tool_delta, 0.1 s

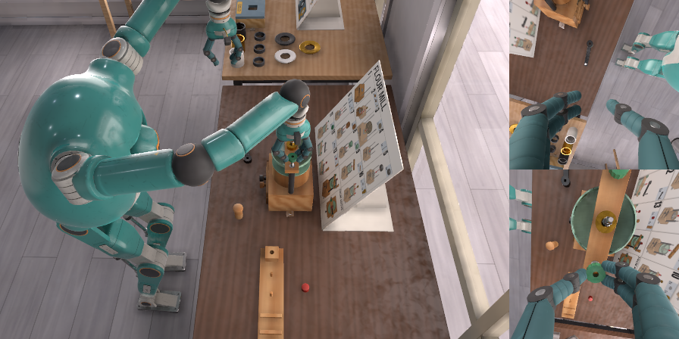R 71 957 796, 0 100 1, 97 -1 23, 18, tips 0 -18 145, 12 18 146, -12 17 146. L -125 871 1124, -1 100 0, -97 -1 -26, 36, tips 0 26 145, 12 -26 147, -12 -26 146. Base. Camera 1221, -3 79 62, 100 3 0

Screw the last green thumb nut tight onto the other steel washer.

R500500508500500500485t500514495i500488496m500490497 L500500501500500500501t500500500i500500500m500500500 B500500500
